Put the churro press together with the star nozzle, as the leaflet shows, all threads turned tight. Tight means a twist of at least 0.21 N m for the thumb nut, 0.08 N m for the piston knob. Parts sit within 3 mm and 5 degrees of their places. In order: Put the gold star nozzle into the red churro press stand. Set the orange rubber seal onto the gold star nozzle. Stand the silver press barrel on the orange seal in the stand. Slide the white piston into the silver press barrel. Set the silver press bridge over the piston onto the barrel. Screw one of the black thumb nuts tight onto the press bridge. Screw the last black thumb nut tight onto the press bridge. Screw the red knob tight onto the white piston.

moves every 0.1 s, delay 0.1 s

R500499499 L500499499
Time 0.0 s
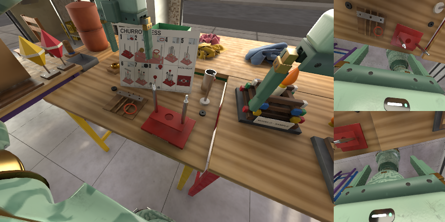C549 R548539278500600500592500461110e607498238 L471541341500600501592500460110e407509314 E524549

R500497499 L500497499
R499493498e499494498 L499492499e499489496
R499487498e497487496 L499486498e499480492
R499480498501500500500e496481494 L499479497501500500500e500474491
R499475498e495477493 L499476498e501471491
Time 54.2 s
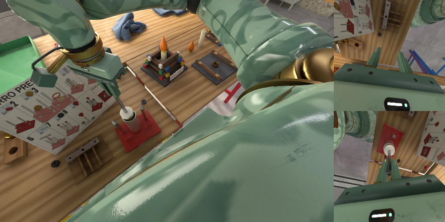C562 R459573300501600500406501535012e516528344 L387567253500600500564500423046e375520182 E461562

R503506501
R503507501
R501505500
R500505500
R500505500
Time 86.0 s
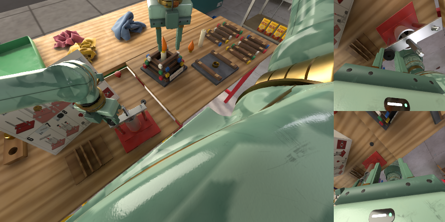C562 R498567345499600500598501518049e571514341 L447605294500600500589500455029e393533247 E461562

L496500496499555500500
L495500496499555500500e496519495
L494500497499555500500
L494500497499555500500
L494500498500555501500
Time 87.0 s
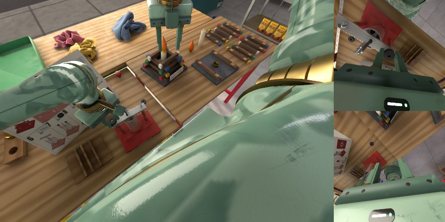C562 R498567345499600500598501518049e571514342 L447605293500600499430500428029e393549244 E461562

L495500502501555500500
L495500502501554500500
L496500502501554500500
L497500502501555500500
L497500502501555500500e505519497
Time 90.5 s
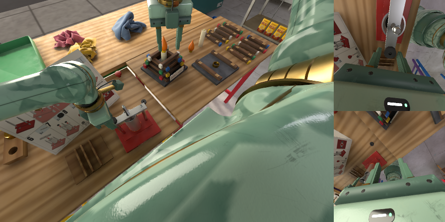C562 R498567345499600500598501518049e571514342 L446605293499600500572500431043e393536246 E461562

L500500500501446500500e501488501
L499500499500446500500
L500499499500447500500
L500499500500446500500
L501500499500446500500
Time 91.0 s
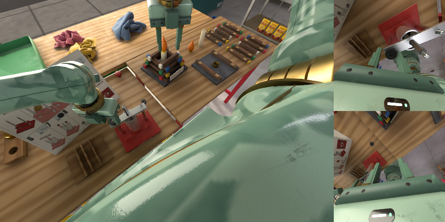C562 R498567345499600500598501518049e571514342 L446605293500600500599500512043e394528247 E461562

L500499499500446500500
L500499500500446501500
L500499500500446501500
L500499500500447500500e505487502
L500499499501458500500
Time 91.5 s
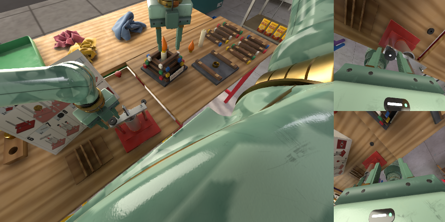C562 R498567345499600500598501518049e571514342 L446605293500600500545501589043e397519249 E461562

L500500499500479500500
L500499500500494500500
hold
L500500499500501500460
L500500499500501500460
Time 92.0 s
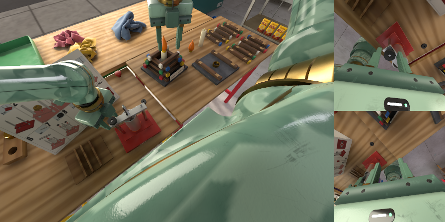C562 R498567345499600500598501518049e571514341 L446605293500600500527500596029e398517249 E461562

L500500498500500500470
L500500498500500500500
L500500498500512500500
L500500498500533500500
L500500497499549500500
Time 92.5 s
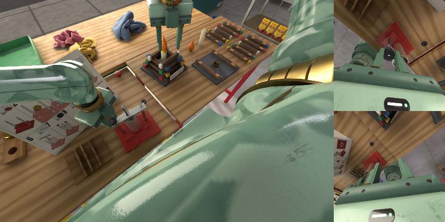C562 R498567345499600500598501518049e571514341 L446605293500600500554500584029e397519248 E461562

L500500497499554500500
L500500496499555500500
L499500496499555500500
L498500495499555500500
L498500495499555500500
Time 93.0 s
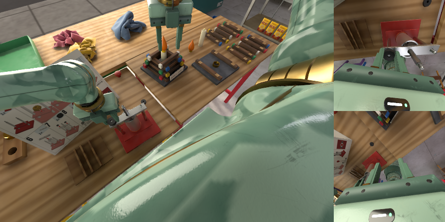C562 R498567345499600500598501518049e571514341 L447605293500600501599500512029e394528247 E461562

L497500495499555500500
L496500495499555500500
L496500495499555500500
L495500495499555500500
L494500495499555501500e497518495
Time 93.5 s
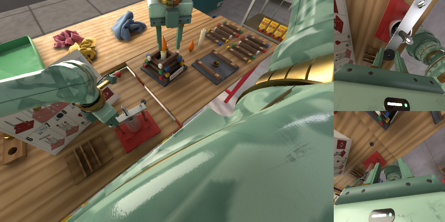C562 R498567345499600500598501518049e571514341 L447605293501600501557500418029e393536246 E461562

L494500496499555501500
L493500496499555501500
L493500497500555501500
L493500498500555501500
L493500499500555501500
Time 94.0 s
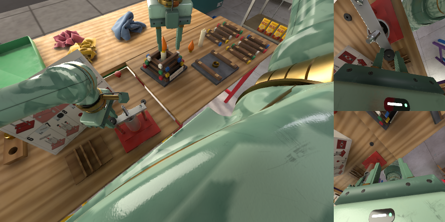C562 R498567345499600500598501518049e571514342 L447605293501600500472500404029e392545245 E461562

L493500499500555501500
L493500500500555501500e501517496
L493500501500555501500
L494500501501554500500
L495500502501554500500
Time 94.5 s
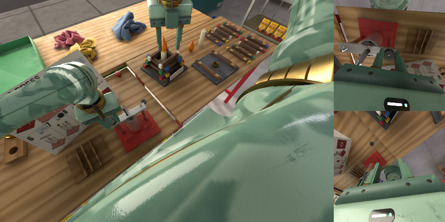C562 R498567345499600500598501518049e571514342 L447605292500600499402500479029e393553244 E461562

L495500502501555500500
L496500502501555500500
L497500502501555500500e505518497
L498500502500555500500
L499500502500555499500
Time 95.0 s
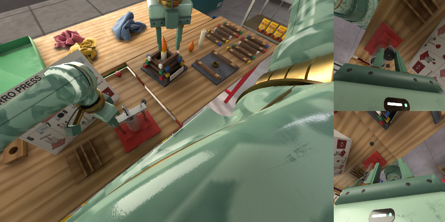C562 R498567345499600500598501518049e571514342 L446605293499600500422500563029e396560242 E461562

L499500501500543499500
L500500501500522499500
hold
hold
hold
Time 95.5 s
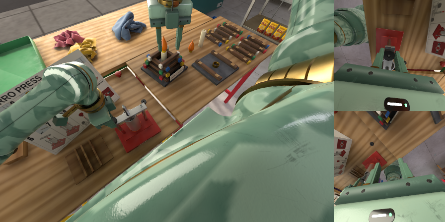C562 R498567345499600500598501518049e571514342 L446605293499600500451500587029e397563242 E461562

L500500500500500500514
hold
hold
hold
L500499500500488500500
L500500500500468500500e497494500
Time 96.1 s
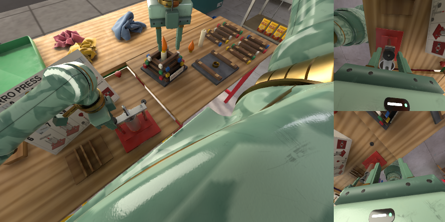C562 R498567345499600500598501518049e571514342 L446605293499600500446500584043e396562242 E461562

L500500500500452500500
L500499499500447500500
L500499499501446500500
L500499499501446500500e496487502
L500499500500446501500
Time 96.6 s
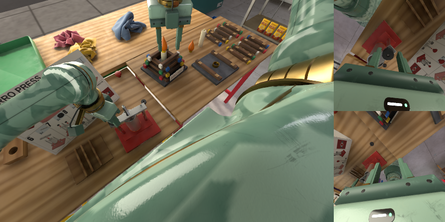C562 R498567345499600500598501518049e571514342 L446605293500600500402500517043e394556243 E461562

L500499500500446501500
L500499500500446500500
L500500499500446500500e498488501
L500500499500446500500
L500499500500446500500
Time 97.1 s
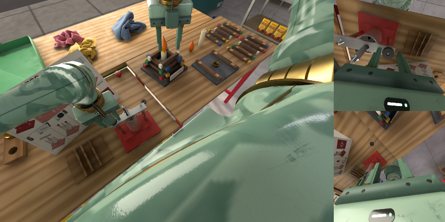C562 R498567345499600500598501518049e571514342 L446606293500600500431500428043e393548244 E461562

L500499500500446500500
L500499500500446501500
L500499499500446501500
L501499499500446500500e500488502
L501500499500447500500
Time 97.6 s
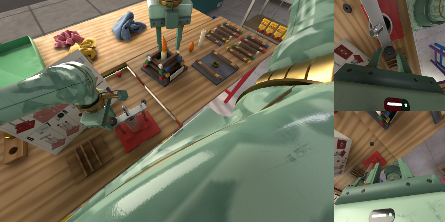C562 R498567345499600500598501518049e571514342 L446605293499600500522500403043e392540245 E461562

L500500499500447500500
L500499500500446500500
L500499500500446500500
L500499500500446501500
L500499499500446501500
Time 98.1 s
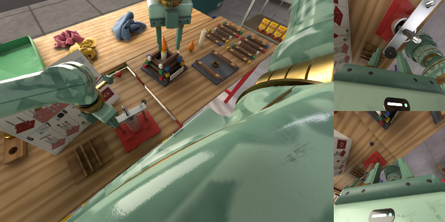C562 R498567345499600500598501518049e571514342 L446605293500600500593500464043e394531247 E461562

L500499499500446500500
L500499500500446500500e502489501
L500500500500446500500
L500500499501446500500
L500499499501446500500
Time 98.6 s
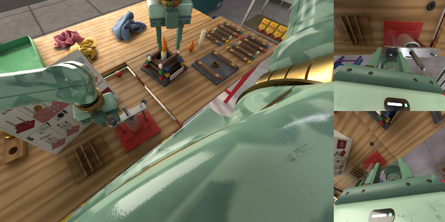C562 R498567345499600500598501518049e571514342 L446605293500600500582500558043e396524248 E461562

L500499500500447500500
L500499500500458500500
L500499500500478500500
hold
hold
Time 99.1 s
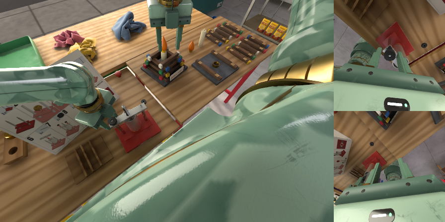C562 R498567345499600500598501518049e571514342 L446605293500600500527500596043e398518249 E461562

L500500499500501500460
L501500499500501500460
L500500498500500501468
L500500497
L500500497499512500500
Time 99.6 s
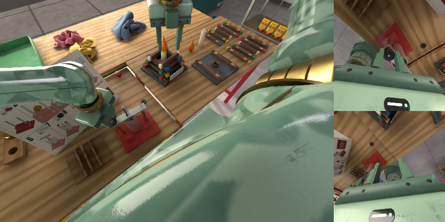C562 R498567345499600500598501518049e571514342 L446605293500600501527499596029e398518249 E461562

L500500497499533500500
L500500497499549500500
L500500496499554500500
L500500496499555500500
L499500495499555500500
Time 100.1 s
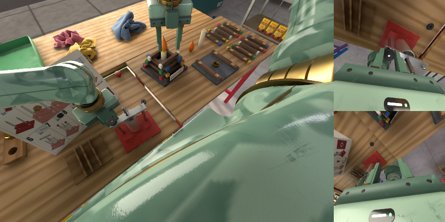C562 R498567345499600500598501518049e571514341 L446605293500600501582500557029e395525247 E461562

L498500494499555500500
L498500494499556500500
L497500494499556500500
L496500494499555500500
L495500494499555501500e496518495
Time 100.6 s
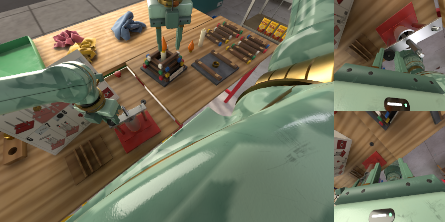C562 R498567345499600500598501518049e571514341 L447605293501600501593500463029e393533246 E461562

L494500494499555501500
L494500495499555501500
L493500495499555501500
L493500496499555501500
L492500497499555502500
